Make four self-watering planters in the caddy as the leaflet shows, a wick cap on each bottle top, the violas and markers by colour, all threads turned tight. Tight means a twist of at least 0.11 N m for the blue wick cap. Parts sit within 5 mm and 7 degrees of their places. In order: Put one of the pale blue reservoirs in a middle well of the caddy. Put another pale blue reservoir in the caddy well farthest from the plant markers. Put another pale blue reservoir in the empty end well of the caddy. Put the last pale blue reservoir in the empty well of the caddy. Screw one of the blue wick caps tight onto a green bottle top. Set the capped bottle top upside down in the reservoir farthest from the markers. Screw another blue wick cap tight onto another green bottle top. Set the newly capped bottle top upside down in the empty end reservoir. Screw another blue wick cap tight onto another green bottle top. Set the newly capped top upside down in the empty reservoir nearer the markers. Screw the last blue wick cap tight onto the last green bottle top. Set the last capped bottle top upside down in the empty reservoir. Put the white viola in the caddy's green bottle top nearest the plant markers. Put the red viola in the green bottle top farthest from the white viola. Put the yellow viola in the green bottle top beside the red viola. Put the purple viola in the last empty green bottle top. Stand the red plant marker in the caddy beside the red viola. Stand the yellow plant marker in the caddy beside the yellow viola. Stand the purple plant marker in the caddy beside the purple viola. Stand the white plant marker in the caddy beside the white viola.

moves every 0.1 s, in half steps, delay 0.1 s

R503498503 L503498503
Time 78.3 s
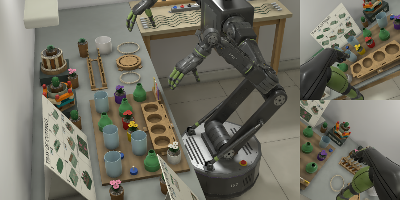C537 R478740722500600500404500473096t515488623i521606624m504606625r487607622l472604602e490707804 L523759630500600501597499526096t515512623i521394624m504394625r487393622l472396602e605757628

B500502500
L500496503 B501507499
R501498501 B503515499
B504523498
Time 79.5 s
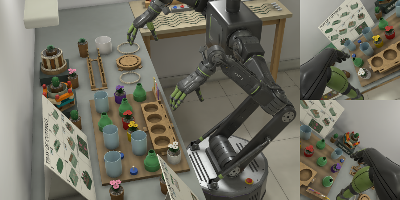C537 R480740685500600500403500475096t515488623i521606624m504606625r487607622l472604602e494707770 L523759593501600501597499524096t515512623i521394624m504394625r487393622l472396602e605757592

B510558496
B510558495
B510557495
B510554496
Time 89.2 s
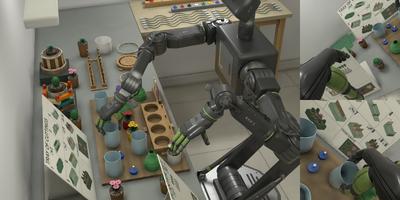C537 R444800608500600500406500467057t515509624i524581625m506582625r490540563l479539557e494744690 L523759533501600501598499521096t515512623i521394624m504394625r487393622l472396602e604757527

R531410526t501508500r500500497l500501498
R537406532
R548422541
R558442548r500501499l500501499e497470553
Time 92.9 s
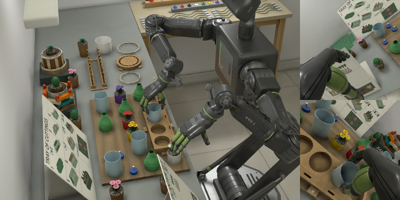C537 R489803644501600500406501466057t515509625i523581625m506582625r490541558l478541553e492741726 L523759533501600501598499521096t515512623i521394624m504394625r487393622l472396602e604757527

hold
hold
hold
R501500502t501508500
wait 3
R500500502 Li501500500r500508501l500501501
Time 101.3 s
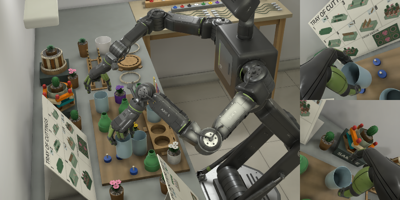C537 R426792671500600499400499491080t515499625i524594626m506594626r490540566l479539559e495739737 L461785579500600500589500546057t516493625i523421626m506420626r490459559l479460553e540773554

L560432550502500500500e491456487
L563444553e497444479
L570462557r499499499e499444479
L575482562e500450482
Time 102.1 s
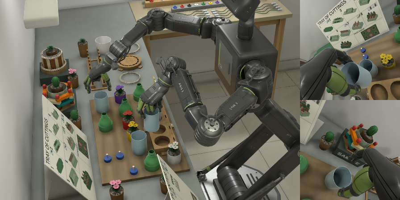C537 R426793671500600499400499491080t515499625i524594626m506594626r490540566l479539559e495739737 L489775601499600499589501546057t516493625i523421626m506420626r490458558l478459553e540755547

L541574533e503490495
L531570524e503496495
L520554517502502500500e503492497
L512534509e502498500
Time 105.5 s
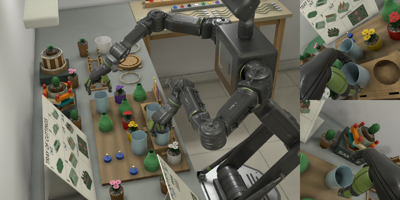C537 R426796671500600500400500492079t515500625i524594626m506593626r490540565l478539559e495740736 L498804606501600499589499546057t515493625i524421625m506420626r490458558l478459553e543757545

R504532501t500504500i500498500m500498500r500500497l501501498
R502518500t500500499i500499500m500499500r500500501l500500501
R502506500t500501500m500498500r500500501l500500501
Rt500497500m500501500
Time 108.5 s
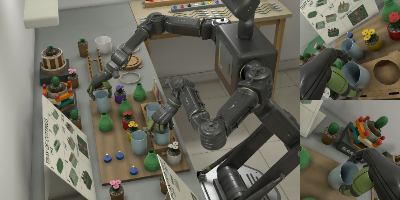C537 R427802671500600500400500492059t515507624i523580625m506581625r490540563l479539557e495743737 L497803606501600499589499545080t515501625i524406625m507406626r490460566l479461559e543757545

R532426498r500500497 L464440487500518502500
R545416495m500498500r500501497l500501498 L441442479500530502500
R557418494 L426458473500538500500
R570432491 L427482471501536502500
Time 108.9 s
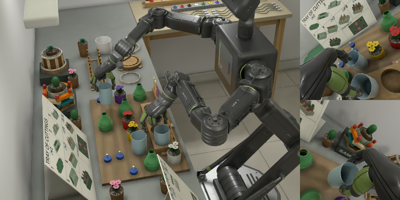C537 R434788671500600500400500492058t515507624i524579625m506580625r490540560l479539554e497736740 L489792604501600499595500533080t515501625i524406625m507406626r490460566l479461559e545750542

R581452489 L436504476501532502500
R593474490t501508500i499495500r499501499l500501499 L458518485500522502500
R603490491 L479520493500512502500
R608500490 L494512499
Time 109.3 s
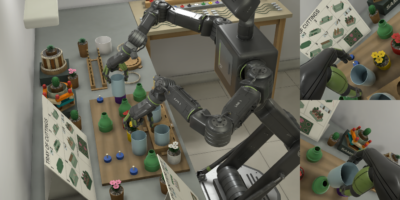C537 R450777668499600500400499492058t515507624i524579625m506580625r490541558l479540553e499731744 L475791599500600499599500510080t515501625i524406625m507406626r490460566l479461559e547750540

R606508489e502490500
R600524488e498496493
R591542490 L502500500
R574556492500498498500
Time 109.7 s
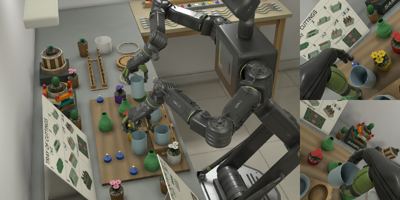C537 R473780666499600500400499492058t515507624i524579625m506580625r490541558l478541552e500729745 L475793599500600499600501508080t515501625i524406625m507406626r490460566l479461559e547751540

R555560493
R536550497
R521532499
R510516500
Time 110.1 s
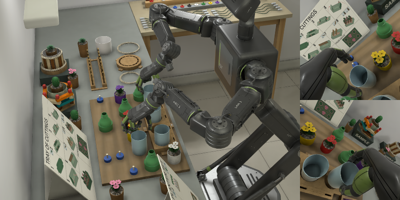C537 R485792664500600500400500491058t515507624i524579625m506580625r490541558l478541552e498734742 L474793599500600499600501508080t515501625i524406625m507406626r490460566l479461559e547751540

hold
hold
hold
R500498500
R496500499502500500500
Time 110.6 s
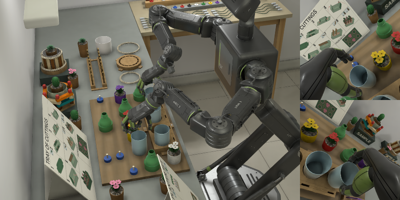C537 R486794664500600500400500491058t515507624i524579625m506580625r490541558l478541552e497736741 L474793599499600499600501508080t515501625i524406625m507406626r490460566l479461559e547751540

R494504499
R494506500502500500500
R496506501502500500500
R500506500
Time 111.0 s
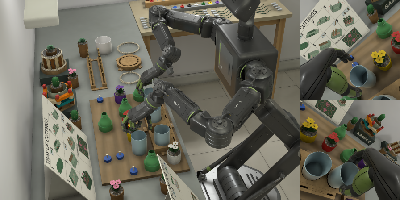C537 R485795664500600502400500491058t515507624i524579625m506580625r490541558l478541552e497736740 L474793599500600499600501508080t515501625i524406625m507406626r490460566l479461559e547751540

R502508500
R501510502
R501510502
R502508500
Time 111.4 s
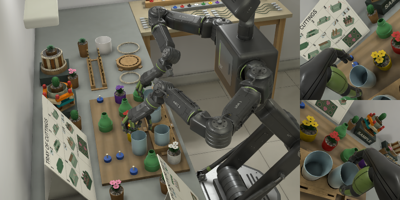C537 R484798664500600502400500491058t515507624i524579625m506580625r490541558l478541552e497737740 L474793599500600499600501508080t515501625i524406625m507406626r490460566l479461559e547751540

R502508500
R502510500
R502510500
R502508500
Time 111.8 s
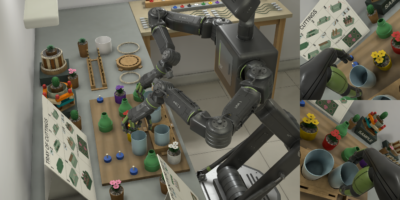C537 R484800664500600502400500491058t515507624i524579625m506580625r490541558l478541552e497739740 L474793599500600499600501508080t515501625i524406625m507406626r490460566l479461559e547751540

R502508500
R502508500
R502506500
hold
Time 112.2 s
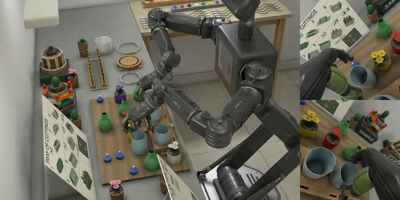C537 R484802664500600502400500491058t515507624i524579625m506580625r490541558l478541552e496740739 L474793599500600499600501508080t515501625i524406625m507406626r490460566l479461559e547751540

hold
hold
L503514505t500499500i500502500m500501500e500502500
L502530507502500499500t500495501i500504501m500503500r500500498l500500498e500510502
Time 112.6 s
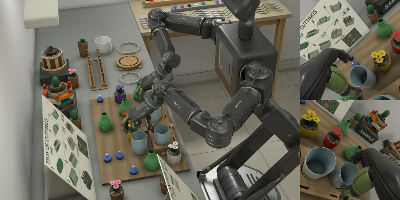C537 R484803664500600502400500491058t515507624i524579625m506580625r490541558l478541552e496740739 L474793599499600499600501508080t515501625i524406625m507406626r490460566l479461559e547751540

R501500502 L503544505t500499500i500502500m500501500r500500501l501500500e499518504
L503548503t500496500i500503500m500502499r500500499l500500499
L503536503t500503500i500499500r500500501l500500501
L501520502t500497500i500502500m500504500r500500499l500500499
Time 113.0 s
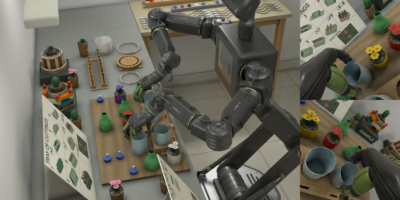C537 R484803664500600502400500491058t515507624i524579625m506580625r490541558l478541552e496740740 L475803600500600500600499508074t515497625i524409625m507408625r490460565l479461559e548754541

Lt500501499i500499500m500500501r500500501l500500501
L502500500
Lm500498500
hold
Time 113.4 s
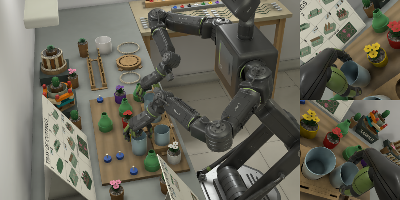C537 R484803664500600502400500491058t515507624i524579625m506580625r490541558l478541552e496740740 L475805600500600501600500508074t515498624i524409625m507409626r490460566l478461559e548756541

Rt501506500i500496499r500501499 Lt500494500i500505500m500505500
Rt500502500i500499500m500499500r500501500 Lm500505500
Rt500499500i500501500m500501500r500499500 Lt500494500i500505500m500505500
R502498500t500497500i500503500m500504500r500499500 Lt500495500i500505500m500505500
Rt500495500i500505500m500506500 Lt500495500i500505500m500505500
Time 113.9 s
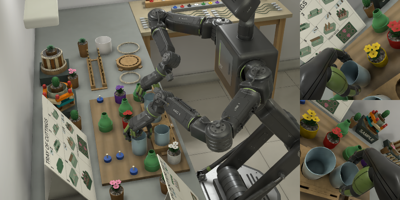C537 R484803664500600502400500491059t515506624i524580625m506580625r490542558l479541552e496740740 L475805600500600501600500508065t515493624i524413625m506413626r490460566l478461560e548756541

Rt500492500i500513500m500511500r500500502l500499503 Lt500495500i500505500m500505500
Rt500496500i500510500r500500506l500499504 Lt499500500i500505500m500500499
Rt499500500l500499503 Lt500496500i500501500m500502499r500500499
Rt500503500r500500504 Lt500491500i500502500m500503499r500500497l501500498
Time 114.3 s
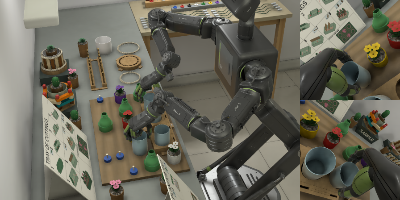C537 R484803664500600502400500491077t515499624i524591626m506590625r490541560l478540555e496740740 L475805600500600501600500508059t515491624i524418625m506416626r490460566l478461560e548756541

Rr500500502l500500502
R502496500r500500502 L501496502i499503500m500504500r500500497l501500497
R502484500r500500502 L503484503i499504500r500500497l501500497
R501468502l501500502 L505468505t501493500m500505500r500500497
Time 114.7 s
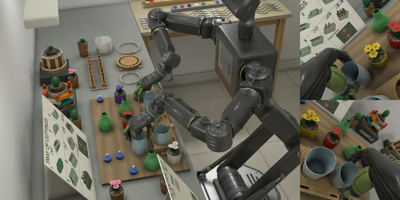C537 R484803664500600502400500491075t515501624i524592625m506592625r490540564l478540557e496740740 L475805600500600501600500508058t515489624i524417626m506416625r490460563l479461557e548756541

R498446510500502500500 L506448508r500500497l500500498
R492426516 L509428515r500500497l500500498
R486412523500504500500l500499501 L514412520
R483406529 L517408523e484452508
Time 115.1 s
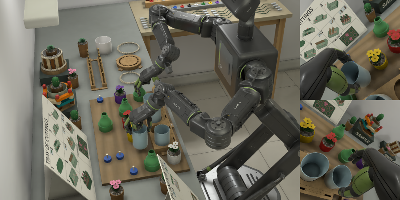C537 R483792665500600502400500492075t515502624i524592625m506592625r490540566l479540559e498734742 L476794601500600501600500508057t515490625i523418626m506417625r490460560l479461554e547751541

R479406534498504500500 L523420531m500503499r500499499l500499499
R478410538498506500500e528460536 L531436543
R472424547500506500500 L539458559
R466440553500508500500 L547480569r500499499l500499499
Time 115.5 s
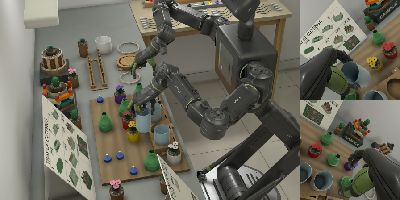C537 R479772672500600501400500496075t515502624i524592625m506592625r490540566l478539560e504725750 L481777608500600500600500508057t516490625i523418626m506417625r490460558l479460553e543742543

R462464561498508500500 L550500572
R462482561498508500500 L547510569
R469492550500508500500 L538532555
R482496532 L526554535
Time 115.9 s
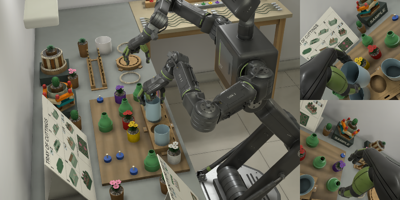C537 R471763685501600500400501501075t515502624i524592625m506592625r490540566l478539560e510725760 L491776623500600500600500508057t516489625i523418626m506417625r490459558l478459552e535741551

R492498515500502502500 L515568514
L508572502e502536500
L502558499
L502536499
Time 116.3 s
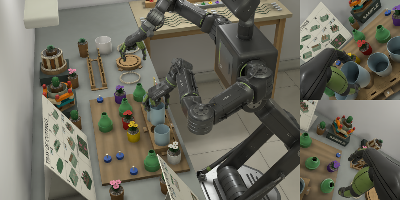C537 R468763690500600500400500504075t515502624i524592625m506592625r490540566l478539560e512726763 L494790628500600500600500508057t516489625i523418626m506417625r490459558l478459552e533748554

L502516499
hold
hold
hold
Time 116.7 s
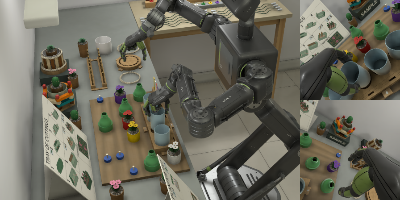C537 R468763690500600500400500504075t515502624i524592625m506592625r490540566l478539560e512726763 L494795628500600500600500508057t516489625i523418626m506417625r490459558l478459552e533751553

hold
hold
R503498497 L500498498
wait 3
L505500497
L505504495
L505506495
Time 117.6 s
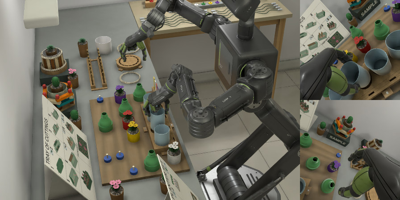C537 R468763689500600500400500504075t515502624i524592625m506592625r490540566l478539560e512726763 L494795627500600500600500508057t516489625i523418626m506417625r490459558l478459552e534751553

L503508497t499493500i500503500r499499500
L502508499
L502508499
L502508499
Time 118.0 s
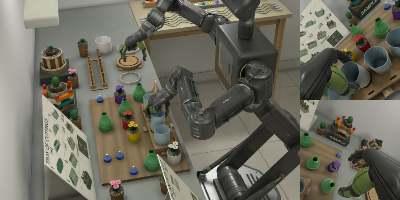C537 R468763689500600500400500504075t515502624i524592625m506592625r490540566l478539560e512726763 L495797627500600500600500508057t515489625i524418626m506417625r490458558l478459552e534752553

L502508500
L502508500
L502508499
L502508499t501493499
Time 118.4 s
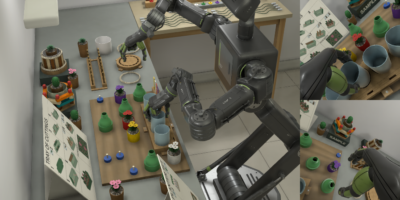C537 R468763689500600500400500504075t515502624i524592625m506592625r490540566l478539560e512726763 L495800627500600500600500508057t514489625i524418626m506417625r490458558l478459552e534753553

L502508499
L502508500
L502510499
L502510499
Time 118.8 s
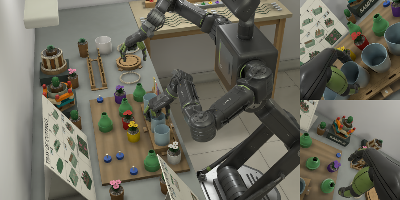C537 R468763689500600500400500504075t515502624i524592625m506592625r490540566l478539560e512726763 L495802627500600500600500508057t515489624i524418626m506417625r490458558l478459552e535755553

L502508499
L502504500
L502502500
hold
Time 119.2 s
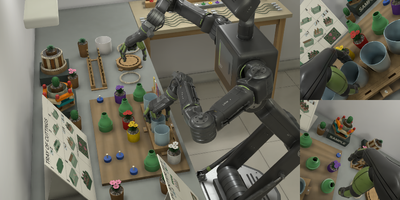C537 R468763689500600500400500504075t515502624i524592625m506592625r490540566l478539560e512726763 L495804627500600500600500508057t515489624i524418626m506417625r490458558l478459552e535756553

hold
R488498499t500506500i500494500m500494500 Lt501495500i500502500
R469498499t500513500i500488500m500488500 L502498499t500498500i500501500m500501500
R445498498i500488500m500488500 L500486498t500501500i500499500m500499500
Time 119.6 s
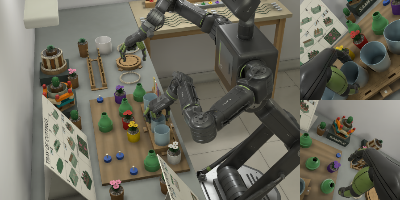C537 R467763689500600500400500504073t515502624i524591625m506591625r490540566l478539560e512726762 L495804627500600500600500508057t515489624i524418626m506417625r490458558l478459552e535756553

R424500498t500502500i500499500m500499500 L501468496t500503500i500497500m500497500
R414508499502502500500t500505500i500498500m500498500r500500499l501500499 L501446488500496500500t500505500i500495500m500495500e500464494
R414518499t500503500i500497500m500496500r500500501l501500500 L501428478500494500500t500509500i500491500m500491500r500502503l500501503
R422536499m500495500e478512472 L501414465500492502500t500507500i500493500m500494500r501503504
